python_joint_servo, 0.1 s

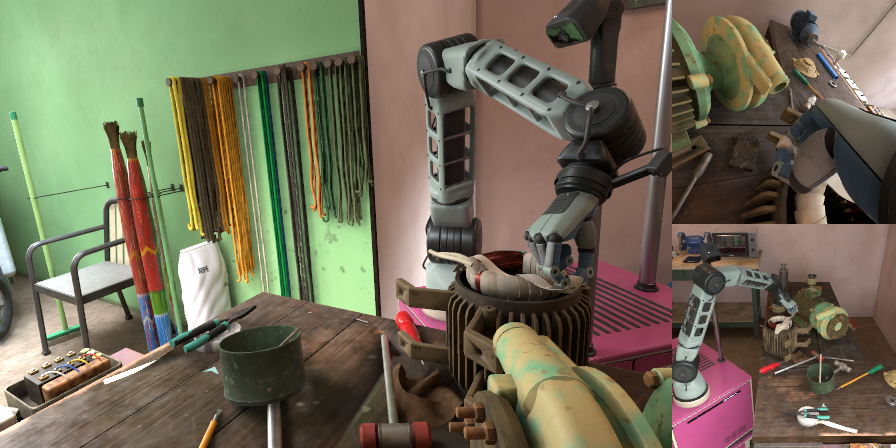R joints -53 18 39 100 -55 59 112, 416 553 197, -4 24 -97, 99 15 -1, 0, tips 14 34 90, 16 44 92, 6 38 53, -9 36 47, -18 35 43. Camera 780 979 419, -18 -95 -24, -98 20 -7
arm.servo_j([-0.921, 0.311, 0.674, 1.740, -0.961, 1.021, 1.946])
arm.gripper.move(0.000)
arm.move_thumb(0.014, 0.034, 0.090)
arm.move_index(0.016, 0.044, 0.092)
arm.move_middle(0.006, 0.038, 0.053)
arm.move_ring(-0.009, 0.036, 0.047)
arm.move_little(-0.018, 0.035, 0.043)

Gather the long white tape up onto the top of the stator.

arm.gripper.move(0.002)
arm.move_thumb(0.014, 0.023, 0.093)
arm.move_index(0.015, 0.055, 0.092)
arm.move_middle(0.006, 0.037, 0.059)
arm.move_ring(-0.009, 0.035, 0.050)
arm.move_little(-0.017, 0.033, 0.046)
